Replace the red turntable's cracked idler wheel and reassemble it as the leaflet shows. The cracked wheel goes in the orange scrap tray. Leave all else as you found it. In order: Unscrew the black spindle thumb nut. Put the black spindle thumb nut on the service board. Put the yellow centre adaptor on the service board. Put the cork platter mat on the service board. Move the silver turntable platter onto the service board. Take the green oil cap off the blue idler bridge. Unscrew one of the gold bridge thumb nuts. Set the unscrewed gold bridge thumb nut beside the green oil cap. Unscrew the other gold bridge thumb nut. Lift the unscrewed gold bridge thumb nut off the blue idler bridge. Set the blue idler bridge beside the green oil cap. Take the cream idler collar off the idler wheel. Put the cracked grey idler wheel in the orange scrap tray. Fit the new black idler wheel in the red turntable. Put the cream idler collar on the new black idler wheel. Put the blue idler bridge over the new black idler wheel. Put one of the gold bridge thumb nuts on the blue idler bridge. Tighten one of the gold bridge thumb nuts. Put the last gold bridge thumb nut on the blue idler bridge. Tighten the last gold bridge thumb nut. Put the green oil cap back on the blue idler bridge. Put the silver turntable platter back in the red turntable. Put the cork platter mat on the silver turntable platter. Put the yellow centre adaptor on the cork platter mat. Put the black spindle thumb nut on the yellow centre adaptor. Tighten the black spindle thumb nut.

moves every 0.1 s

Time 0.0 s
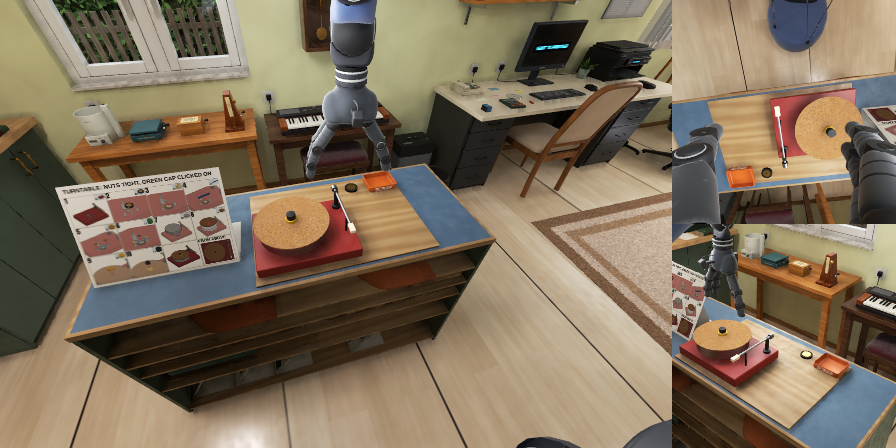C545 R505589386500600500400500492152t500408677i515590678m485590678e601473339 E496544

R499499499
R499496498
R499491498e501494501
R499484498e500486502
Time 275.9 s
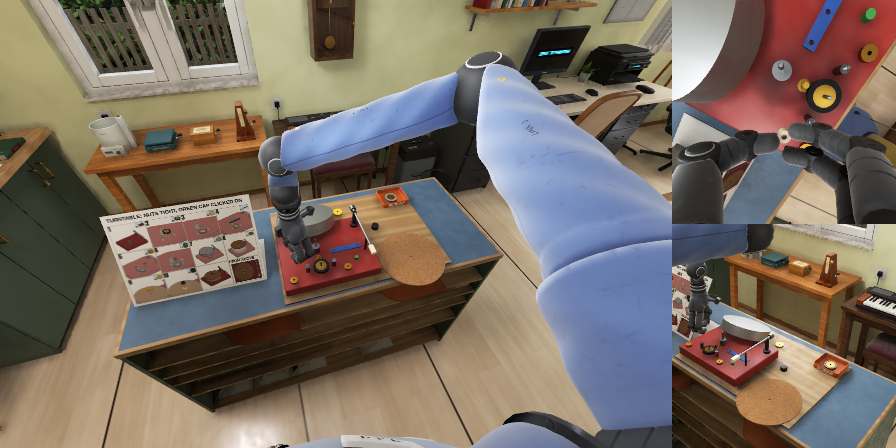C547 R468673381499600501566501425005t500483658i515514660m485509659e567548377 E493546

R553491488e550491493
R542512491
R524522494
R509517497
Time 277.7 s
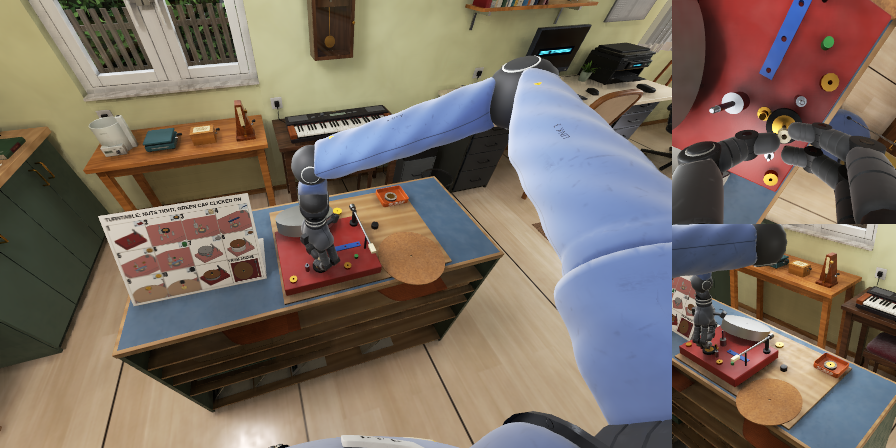C547 R484680378500600500566500425005t500484658i515514661m485508659e582550374 E493546

R499505499
R499505499
R499505499
R499504499
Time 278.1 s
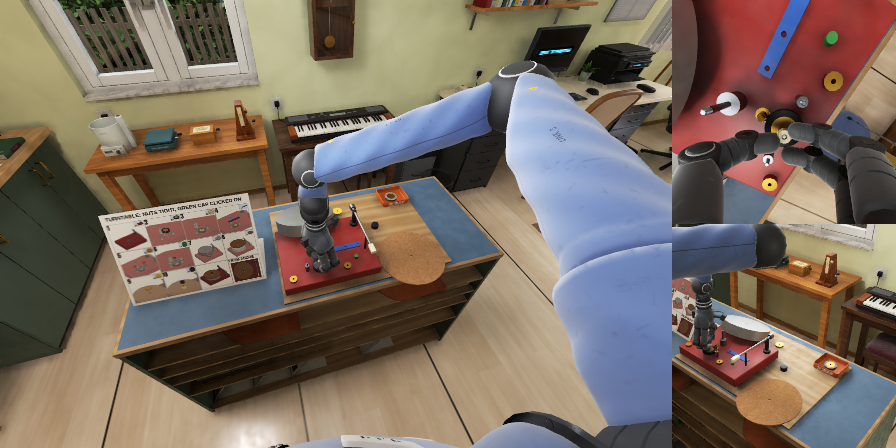C547 R484682377500600500566500425004t500484658i515514661m485508659e582552374 E493546

R499504499
R499505499
R499505499t500501500m500501501
R499505499i500496498
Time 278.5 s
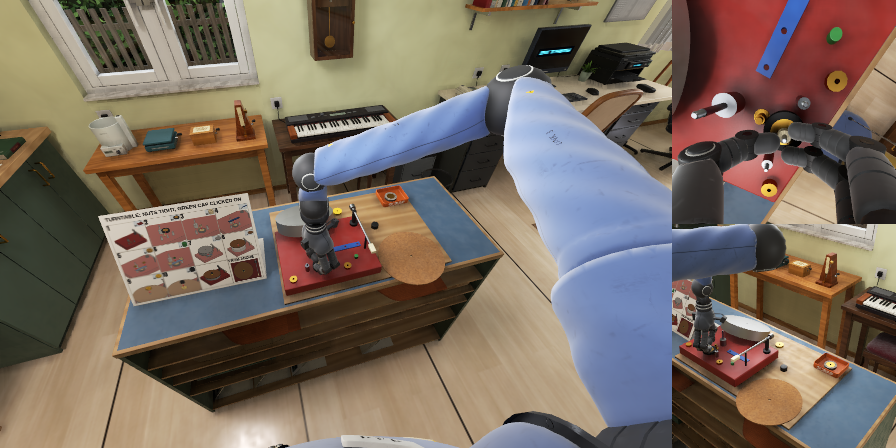C547 R484685378500600500566500425004t500484658i515514661m485508659e582553375 E493546

R499504499m500501500
hold
R499499499
hold
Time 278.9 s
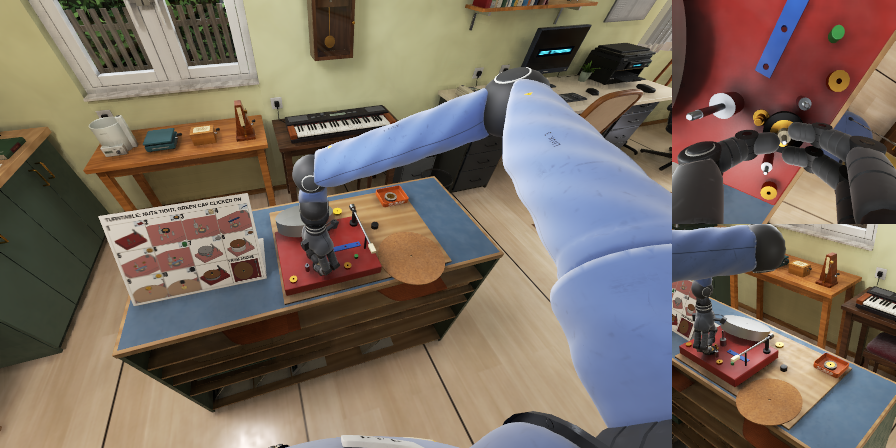C547 R484686378500600500566500425005t500483659i515514660m485509659e581554375 E493546

hold
hold
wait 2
Rt500501500i500497499
Rt500501500i500499500
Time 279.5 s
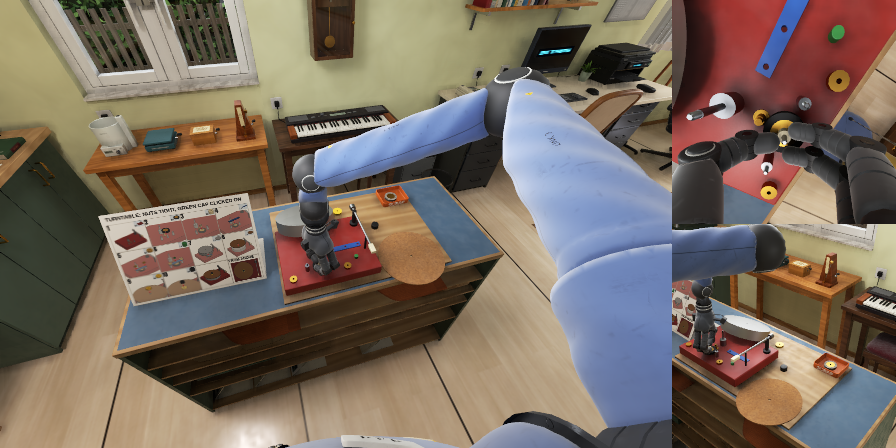C547 R484686378500600500566500425005t500483659i515514661m485509659e581554375 E493546

Rt500499500i500501500m500501500
Rt500497500i500503500m500503500
Rt500496500i500504500m500504500
R500499498t500494500i500506500m500508500
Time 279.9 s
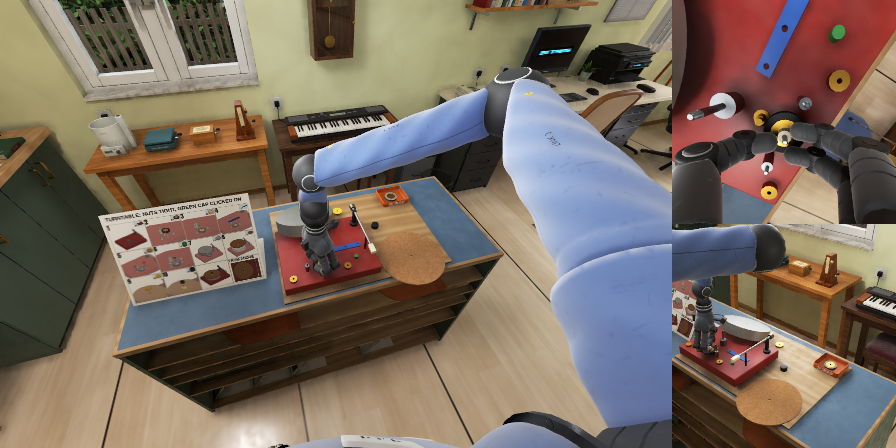C547 R484686378500600500566500425011t500480659i515517660m485512659e582554375 E493546

Rt500487501i500513500m500514501
Rt500487501i500513500m500513501
Rt500489501i500508500
Rt500491500i500503500
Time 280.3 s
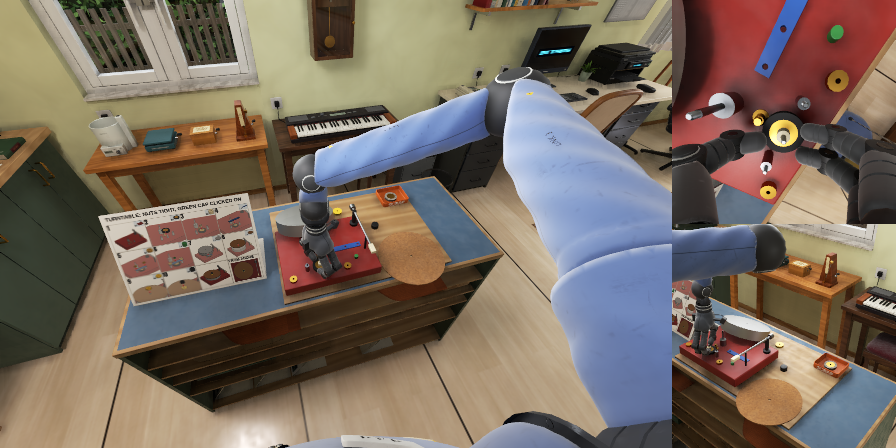C547 R484686377500600500566500425037t500467659i515528660m485525660e582554375 E493546

Rt500502499i500499500
Rt500498502m500499500
Rt500501501i500497499m500498499
R499499499
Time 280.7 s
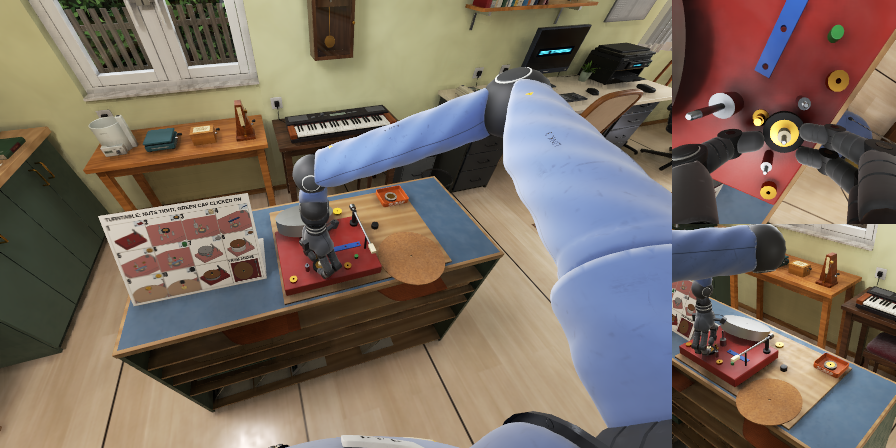C547 R484686377500600500566500425038t500465660i515527660m485525660e582554375 E493546

R499496499m500498499
R499488499t500501499i500499500
R500477499500501500500t500502499i500500501m500502501
R500465500500503500500t500502499
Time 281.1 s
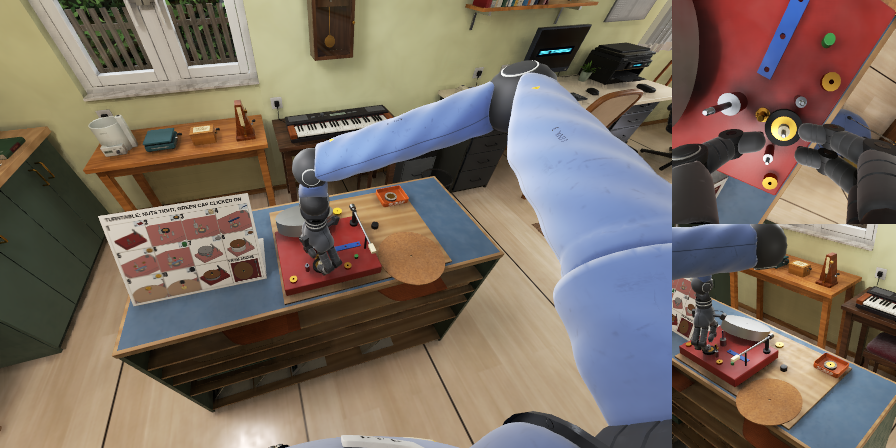C547 R484680377500600500565500424035t500467659i515526660m485525660e583551374 E493546

R504463506500507500500t500505500
R516474521500513500500t500504499i500499500m500499500
R528492535500519500500t500504500i500501500m500501500
R532505540499522500500i500501500e523504494
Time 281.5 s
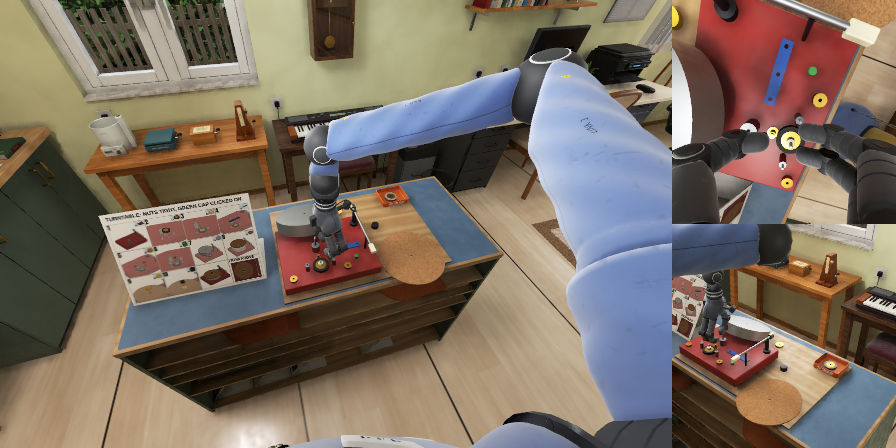C547 R491671386499600500551501414032t500471659i515526660m485525660e591546373 E493546

R529515536499520499500m500501500e517509496
R519522524501515499500
R511525513501511499500
R504515504
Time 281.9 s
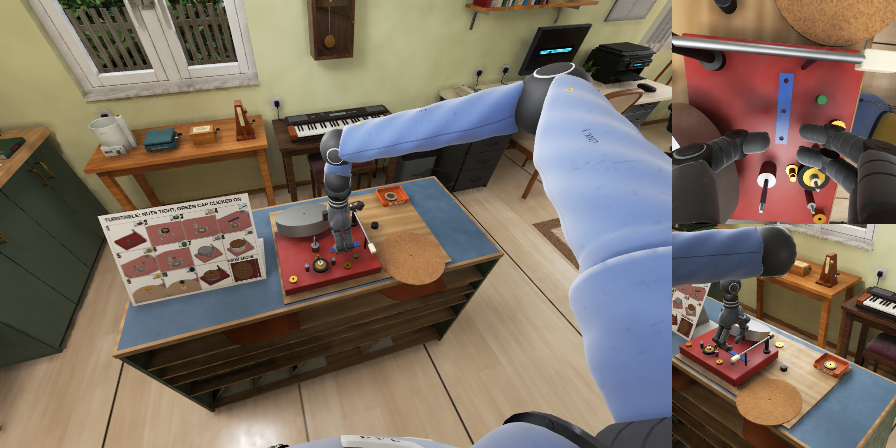C547 R500681398500600499528499404031t500472659i515527660m485526660e595551371 E493546

hold
R499498498501500500500
hold
R499502499
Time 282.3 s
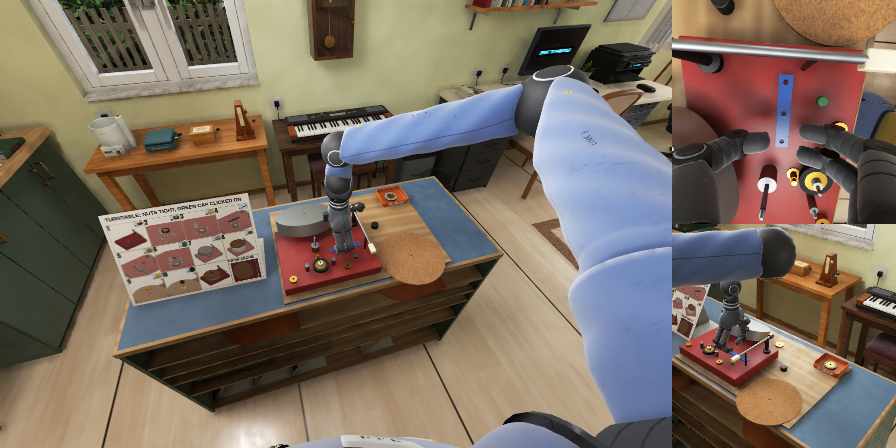C547 R500681398500600500528500404031t500472659i515527660m485526660e596552371 E493546

R499511500
R499518501e495511501
R499519500e496512501
R499514500i500499500e498510500
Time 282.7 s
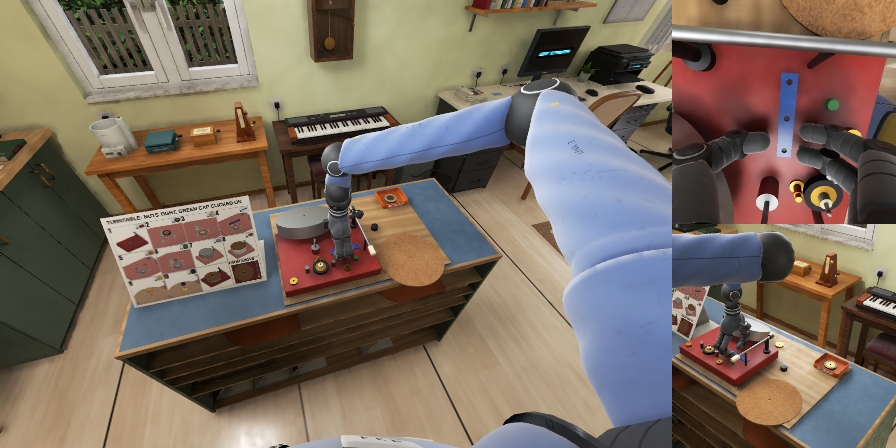C547 R500690398500600500528500404031t500472659i515527660m485526660e594558371 E493546

Re500507500
R500499499
R500500498
hold
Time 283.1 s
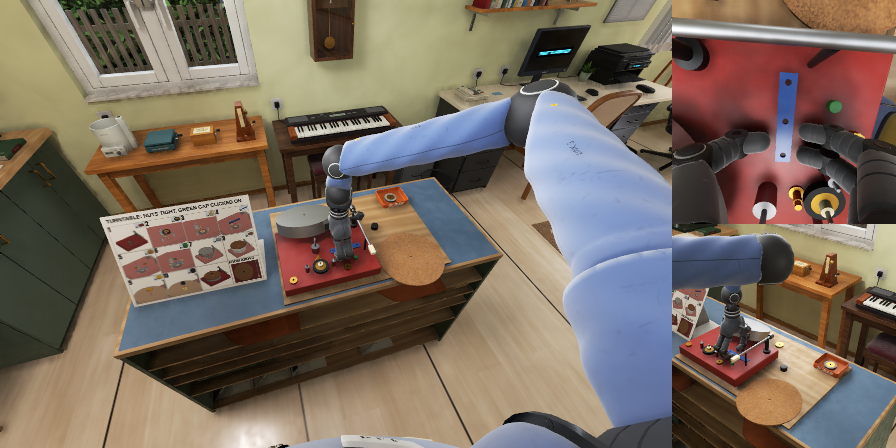C547 R500691398500600500528500404031t500472659i515526660m485526660e594558371 E493546

Rt500505500i500495500m500495500
hold
Ri500495500m500495500
Rt500503500i500495500m500495500
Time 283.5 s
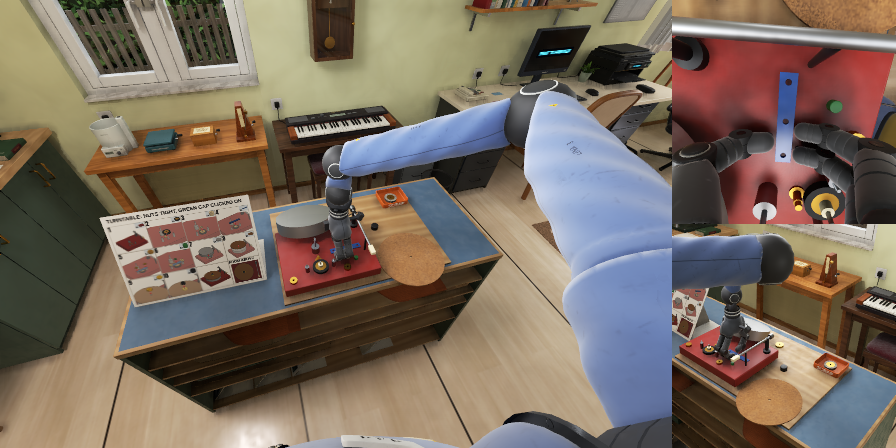C547 R500692398500600500528500404021t500477659i515521660m485521660e594558371 E493546

Ri500495500m500495500
R499500499t500503500i500495500m500495500
Rt500504500i500495500m500495500
Rt500504500i500501500m500495500
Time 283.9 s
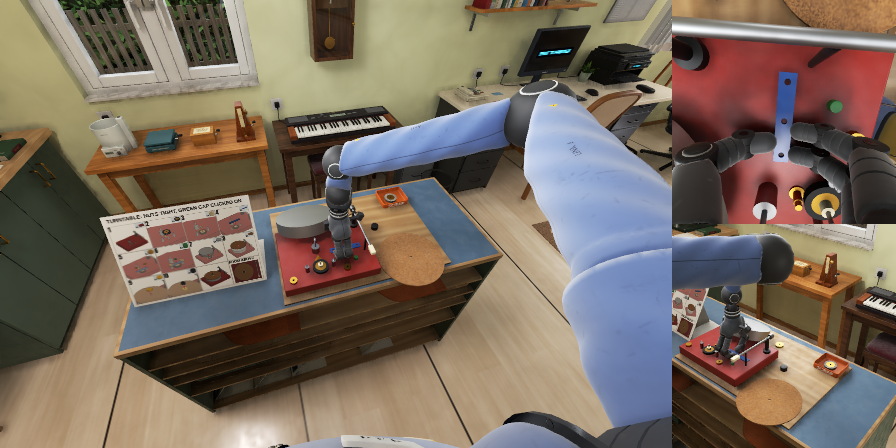C547 R500692398500600500528500404014t500480659i515516660m485516660e594558371 E493546

Rt500499500i500499500m500500501
Rt500502498i500497498m500498498
hold
R499499499t500503499i500497499m500497499
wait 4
R499499499
hold
R499498499
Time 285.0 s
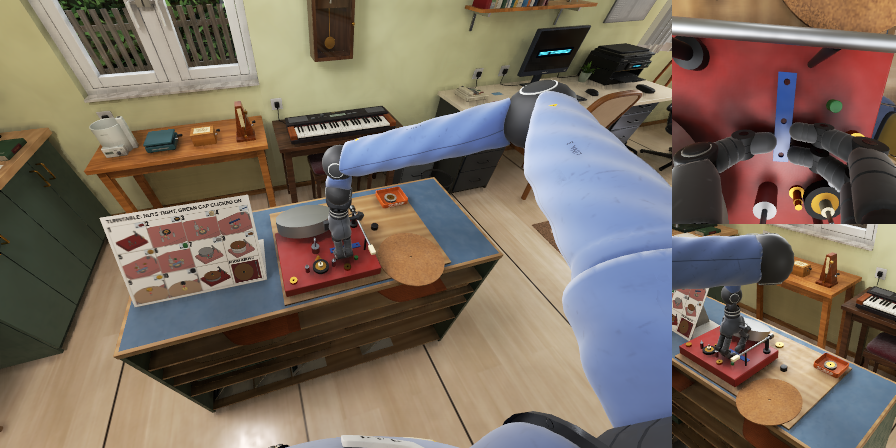C547 R500691398500600500528500404013t500480659i515515660m485515660e594558371 E493546

hold
R500497499t500504498i500497499
R500496499
Rt500505498i500496499m500496499
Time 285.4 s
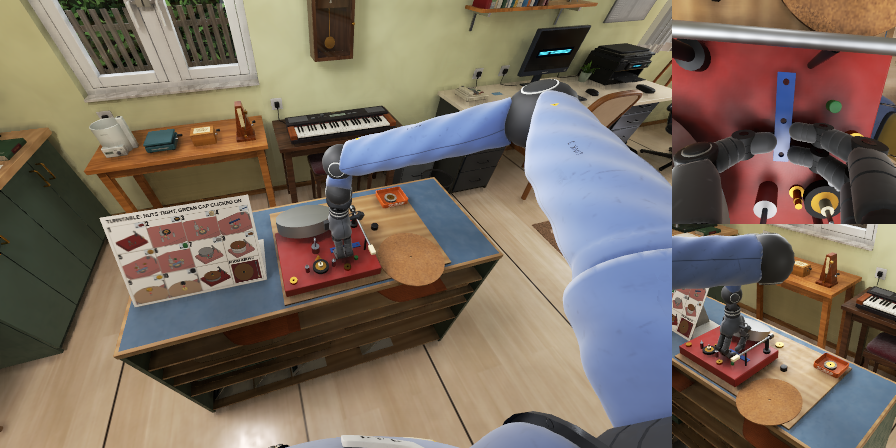C547 R501691398500600500528500404012t500480659i515515660m485515660e594558371 E493546

hold
Rt500506497i500495498m500495498
Rt500507496m500494497
hold
Rt500508496i500494497m500493497
R499498498
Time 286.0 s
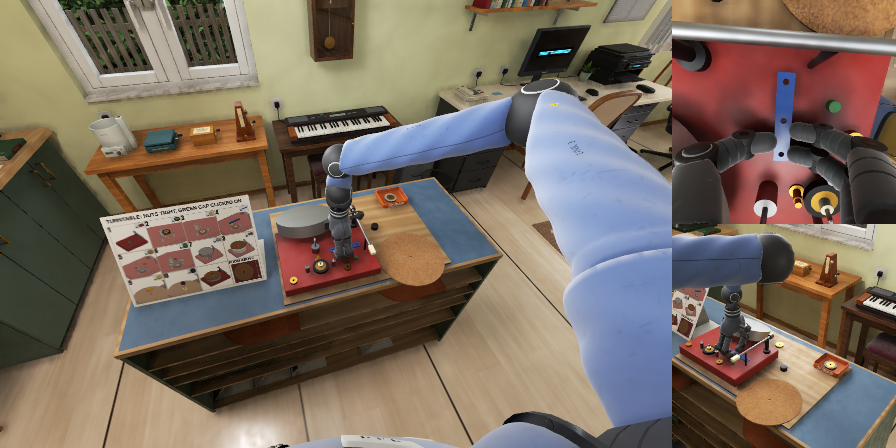C547 R501691398500600500528500404012t500480659i515515661m485515661e594558371 E493546

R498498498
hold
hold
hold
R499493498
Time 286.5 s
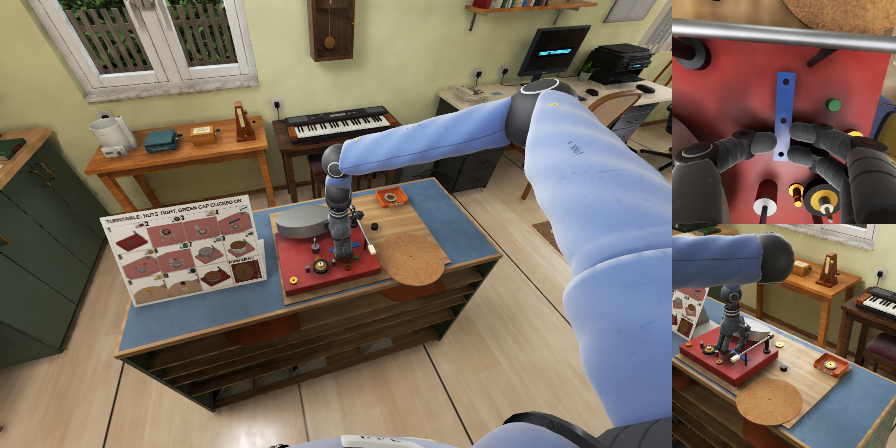C547 R500690398500600500528500404012t500480659i515515661m485515661e594558371 E493546

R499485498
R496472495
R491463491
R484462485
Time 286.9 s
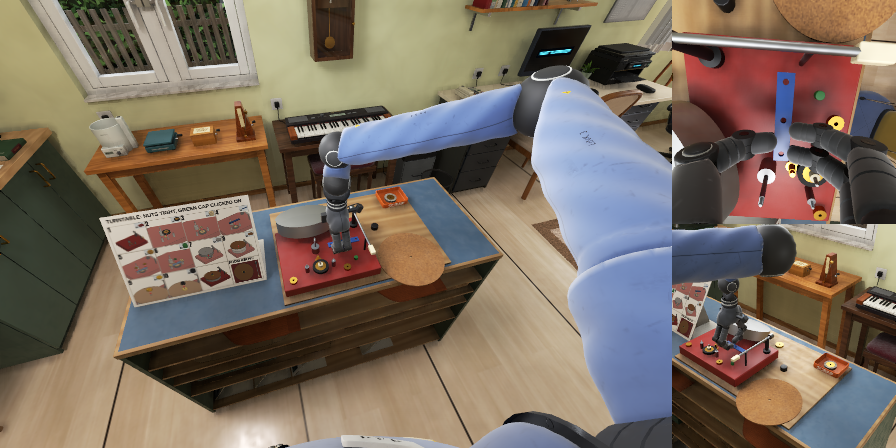C547 R499681396500600500528500404012t500480659i515515661m485515661e595552371 E493546

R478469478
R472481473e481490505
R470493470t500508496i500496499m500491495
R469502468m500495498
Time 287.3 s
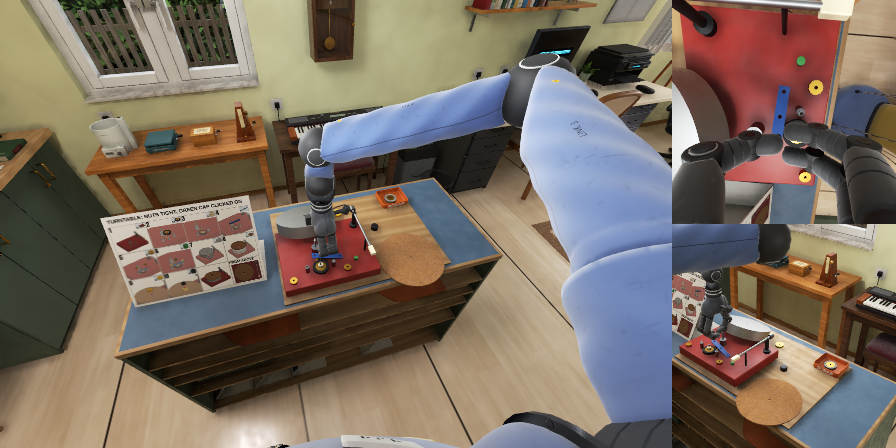C547 R487673385500600500528500404000t500488655i515508658m485508657e588548373 E493546

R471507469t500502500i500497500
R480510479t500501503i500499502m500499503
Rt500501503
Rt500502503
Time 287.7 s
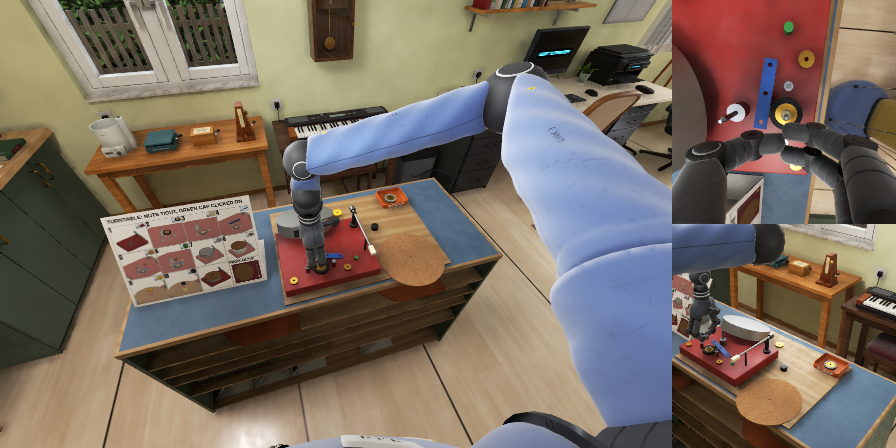C547 R481676378501600500528500404000t500490658i515507659m485507660e581552375 E493546

Rt500501500i500499500m500499500
Rt500503498i500496499m500497498
Rt500505496i500495498m500495497
R500497500500508500500t500502498i500499499m500499499e501490500
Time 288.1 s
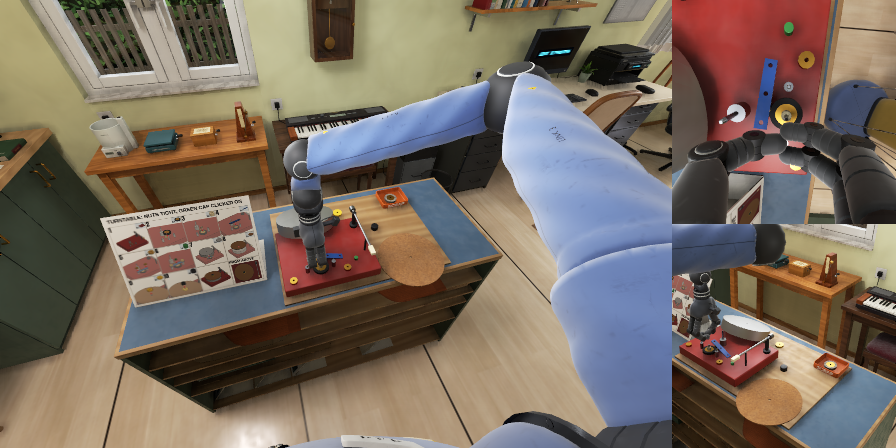C547 R480676378500600500527500404000t500492657i515505659m485505659e580552375 E493546

R504495501500520500500t500492501i500509501m500509501e500485499
R507492502501531500500t500484502i500515501m500515501e508492498
R509492502501538500500t500484501i500518501m500518501e515503498
R510492504500542501500t500490501e517507496
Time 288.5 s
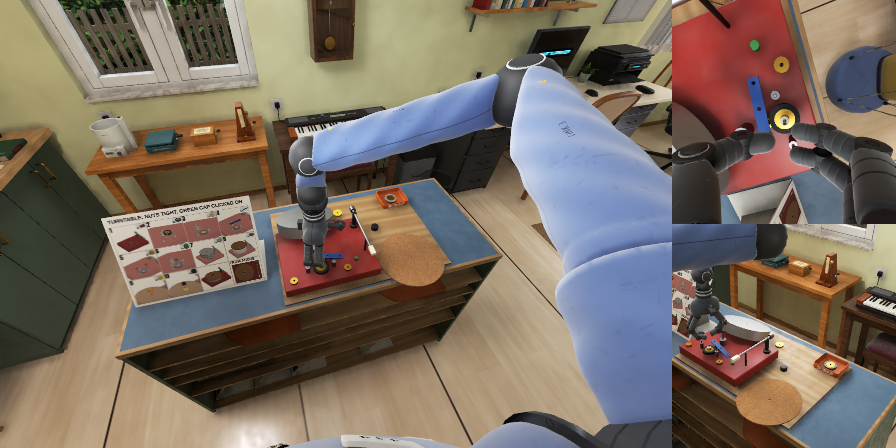C547 R484674379500600500488500401017t500478659i515518660m485518660e583549374 E493546

R509495505500543501500t500496500e512497497
R508499504499542501500e512495497
R507495506499543502500t500499500e514498497
R507499505499543502500e517510496
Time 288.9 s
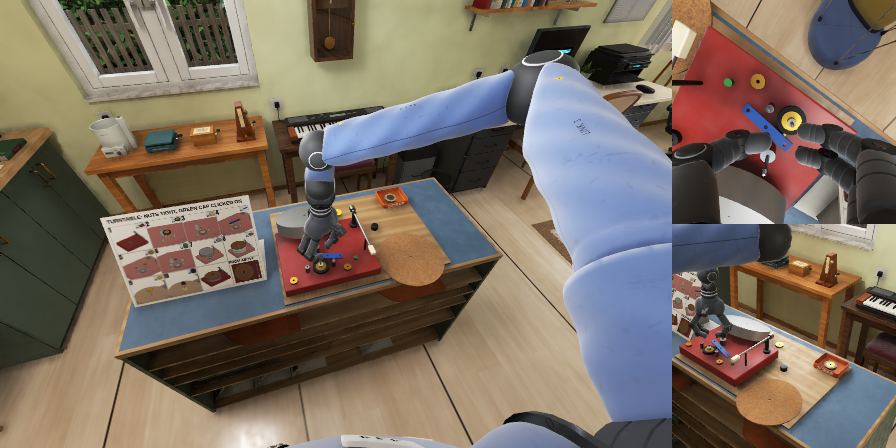C547 R488673382498600499426498433028t500474659i515524660m485525660e589548373 E493546

R508500506499543502500e518514496
R509502505498543501500e518516496
R508497506498542502500
R508501504498542501500
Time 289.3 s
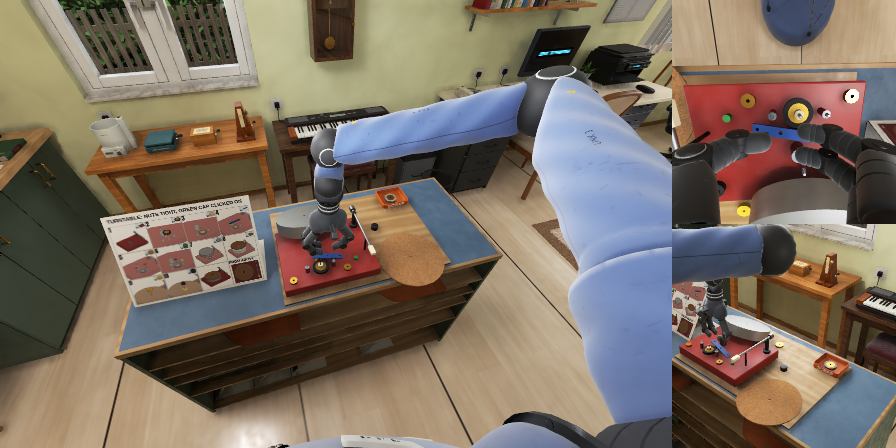C547 R491673385495600499401495489028t500474659i515524660m485525660e596552371 E493546

R508498505498543501500
R507501505497543501500
R507501505497543502500e515511495
R507504505497543502500
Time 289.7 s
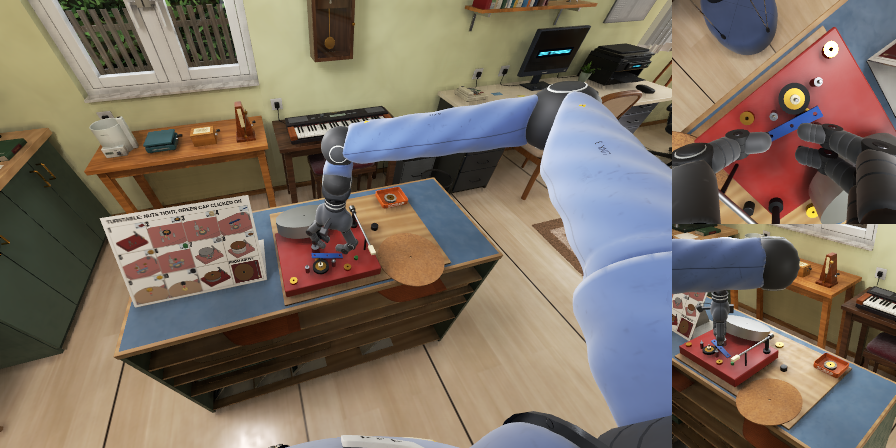C547 R495673387492600498414494550028t500474659i515524660m485525660e602558369 E493546

R507506505496542503500
R506510505495542504500
R506513505494541505500e520523490
R505513504494537505500e518522490
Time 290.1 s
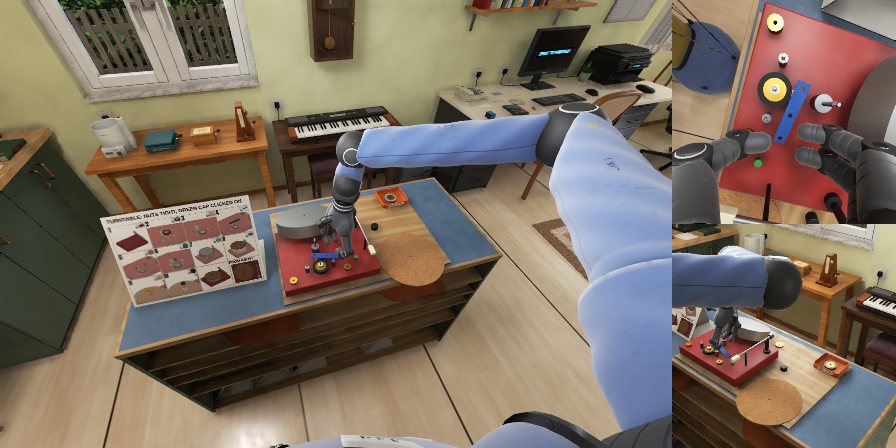C547 R497679390485599497458497591028t500474659i515524660m485525660e609566365 E493546

R504511503495531504500e518519490
R502507501497520502500
R500502500499508501500
hold
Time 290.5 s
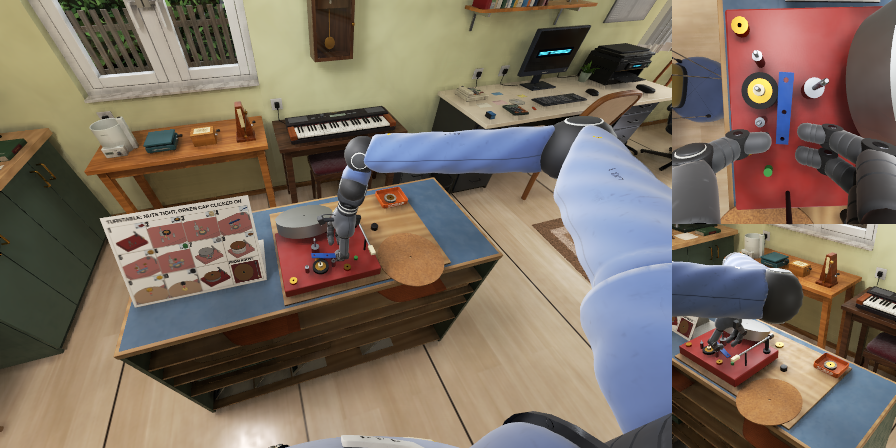C547 R498681391481598496482500598028t500474659i515524660m485525660e614571363 E493546

hold
R500504498
R501509499
R501512499
